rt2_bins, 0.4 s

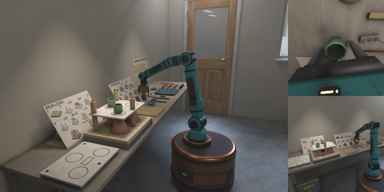R 555 -382 40, 0 1 -100, -99 13 0, 84. Base. Camera 533 1759 648, 1 -96 -27, -100 0 -3

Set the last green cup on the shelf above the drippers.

0 128 128 128 128 128 128 146 128 128 128
